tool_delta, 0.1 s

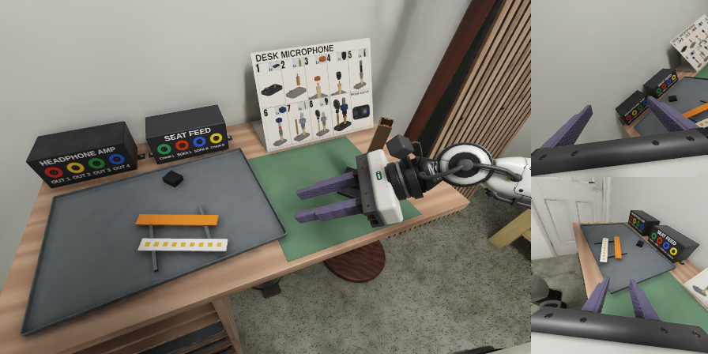R 76 390 297, -81 57 15, 16 -3 99, 46. L -460 144 184, -7 28 96, 92 40 -5, 128. Base. Head -13 46. Camera 494, 0 72 69, 100 0 0

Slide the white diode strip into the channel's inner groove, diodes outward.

R515481542505492497500 L500500500500500500500 B500500500 E500500
